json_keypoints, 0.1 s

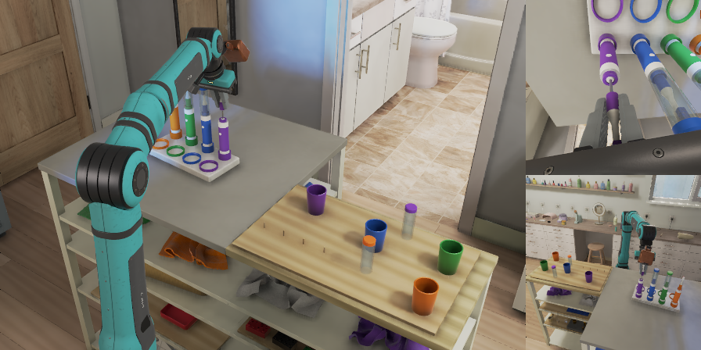R 727 175 1092, 34 4 -94, -11 99 0, 14. Base. Camera -548 -732 1856, 72 43 -55, 51 -86 -1
{"arm": {"points": [685.7, 171.1, 1205.1, 728.8, 158.3, 1092.5, 725.1, 192.5, 1092.5]}, "base": [0.0, 0.0, 0.000]}

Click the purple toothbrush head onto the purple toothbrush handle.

{"arm": {"points": [685.6, 171.0, 1202.7, 728.3, 162.1, 1090.1, 725.5, 188.4, 1090.1]}, "base": [-0.2, -0.2, 0.000]}
